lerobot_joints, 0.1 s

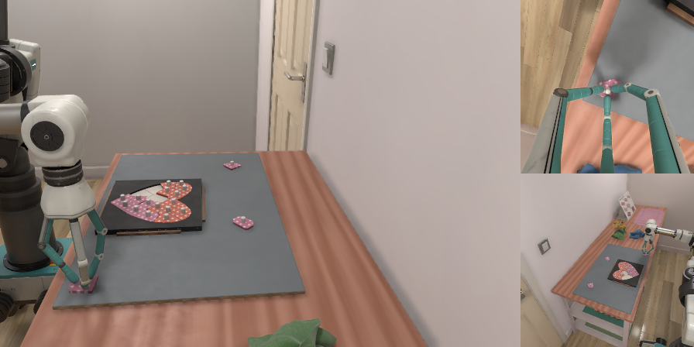R joints 89 100 -76 98 92 -92 5, 399 -701 29, 0 0 -100, 99 -11 0, 15, tips 0 -14 199, 13 7 199, -12 7 199. Torso joints 206. Base. Camera 626 -1348 535, 14 90 -42, 99 -14 4
{"j1.pos": 89.4, "j2.pos": 99.8, "j3.pos": -75.6, "j4.pos": 98.0, "j5.pos": 91.9, "j6.pos": -92.5, "j7.pos": 5.1, "grip.pos": 9, "thumb_x.pos": 0.0, "thumb_y.pos": -13.6, "thumb_z.pos": 199.5, "index_x.pos": 12.6, "index_y.pos": 7.5, "index_z.pos": 199.2, "middle_x.pos": -12.0, "middle_y.pos": 7.2, "middle_z.pos": 199.3, "t1.pos": 206.2, "forward.pos": 0.0, "left.pos": 0.0, "turn_left.pos": 0.0}

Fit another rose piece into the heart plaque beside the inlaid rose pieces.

{"j1.pos": 89.2, "j2.pos": 100.0, "j3.pos": -75.9, "j4.pos": 98.3, "j5.pos": 91.9, "j6.pos": -91.9, "j7.pos": 5.2, "grip.pos": 4, "thumb_x.pos": 0.0, "thumb_y.pos": -8.6, "thumb_z.pos": 199.5, "index_x.pos": 8.6, "index_y.pos": 5.5, "index_z.pos": 199.2, "middle_x.pos": -8.0, "middle_y.pos": 5.2, "middle_z.pos": 199.3, "t1.pos": 206.2, "forward.pos": 0.0, "left.pos": -0.1, "turn_left.pos": 0.0}
